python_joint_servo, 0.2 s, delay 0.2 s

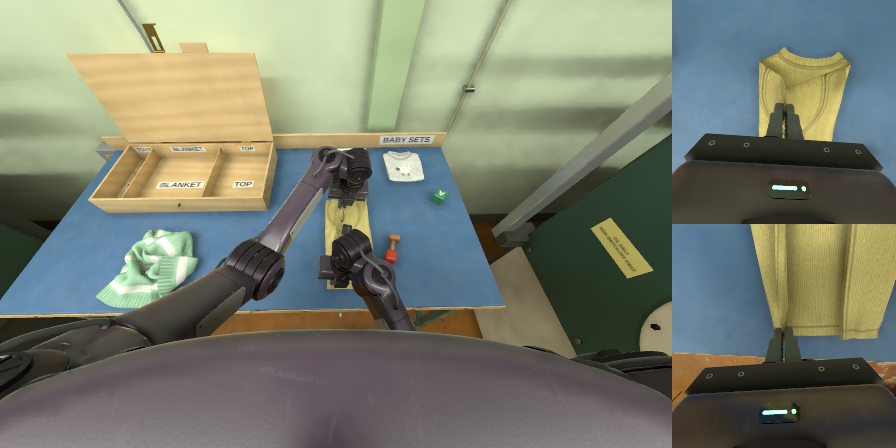R joints -14 -5 -27 114 -12 -100 -143, 332 3 37, 0 17 -98, 1 -98 -17, 3. L joints 42 -12 -25 56 -58 -95 -96, 577 -21 76, 18 15 -97, 0 -99 -15, 4. Torso joints 768. Base. Head 0 57. Camera 125 0 665, 54 0 -84, 0 -100 0
right.servo_j([-0.251, -0.092, -0.478, 1.995, -0.216, -1.740, -2.499])
right.gripper.move(0.003)
left.servo_j([0.727, -0.216, -0.434, 0.973, -1.017, -1.666, -1.670])
left.gripper.move(0.004)
torso.move(0.768)
base.move(0.000, 0.000, 0.000)
head.move(-0.001, 1.000)

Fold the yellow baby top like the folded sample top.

right.servo_j([-0.293, -0.111, -0.428, 2.007, -0.225, -1.700, -2.547])
right.gripper.move(0.000)
left.servo_j([0.780, -0.210, -0.625, 0.879, -0.912, -1.542, -1.635])
